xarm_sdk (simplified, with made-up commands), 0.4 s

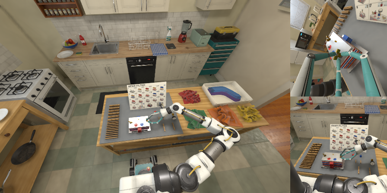R 460 -87 138, -7 85 -52, 4 -52 -85, 20, tips 0 -17 199, 14 8 199, -14 8 199. Base. Camera 85 -19 1005, 60 -7 -80, -11 -99 -1
arm.set_servo_cartesian([460.3, -86.7, 138.0, -121.4, 0.4, 4.6])
arm.set_gripper_position(96)
arm.move_thumb(0.0, -16.9, 199.3)
arm.move_index(14.0, 8.2, 199.2)
arm.move_middle(-13.7, 7.7, 199.3)
base.move(0.0, 0.0, 0.0)

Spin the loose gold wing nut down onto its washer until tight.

arm.set_servo_cartesian([462.3, -103.7, 139.3, -121.4, 0.4, 4.6])
arm.move_thumb(0.0, -15.9, 199.0)
arm.move_index(14.1, 8.3, 199.1)
arm.move_middle(-14.1, 7.8, 199.4)
base.move(0.0, -0.1, 0.0)
